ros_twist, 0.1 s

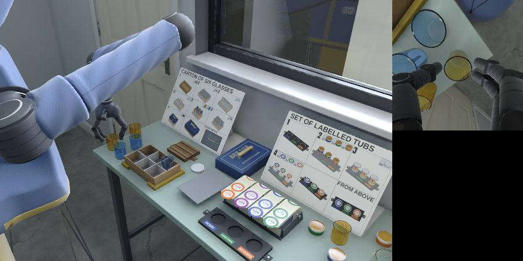R 452 250 66, 1 0 -100, -82 57 0, 61, tips 0 -42 177, 15 41 178, -15 41 178. Base. Camera 37 -1097 931, 46 71 -53, 84 -55 -1

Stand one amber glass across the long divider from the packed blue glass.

twist: {linear: {x: 0.000, y: 0.000, z: 0.000}, angular: {x: 0.00, y: 0.00, z: 0.00}}
gripper: {position: 0.048}
thumb: {thumb_x: 0.000, thumb_y: 0.038, thumb_z: 0.001}
index: {index_x: 0.000, index_y: -0.036, index_z: 0.001}
middle: {middle_x: 0.000, middle_y: -0.036, middle_z: 0.001}
cmd_vel: {linear: {x: 0.000, y: 0.000}, angular: {z: 0.00}}
